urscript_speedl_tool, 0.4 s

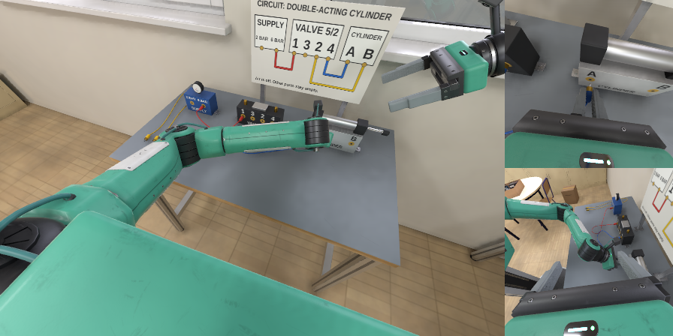R 294 227 388, -80 56 22, 29 4 96, 110. L 225 516 546, 26 71 65, 93 0 -37, 12. Base. Camera 570, 0 79 62, 100 0 0

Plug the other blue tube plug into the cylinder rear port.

speedl(in_tool([0.001, -0.001, 0.000, 0.00, 0.00, 0.00]), a=5) # right
rq_move(0) # right
speedl(in_tool([0.027, -0.001, 0.026, 0.01, 0.00, 0.00]), a=5) # left
rq_move(255) # left
set_base([0.000, 0.000, 0.000])
